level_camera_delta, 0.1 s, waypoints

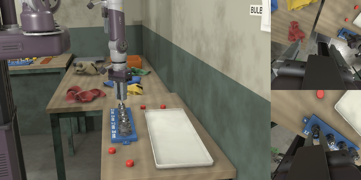R -76 392 1249, 0 100 0, 78 0 -63, 22. L -133 141 1511, 0 100 0, 27 0 -96, 94. Base. Camera 473, -1 28 96, 100 4 0

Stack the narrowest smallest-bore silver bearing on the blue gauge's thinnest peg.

R500518501500500500488 L499500500499500500500 B500500500
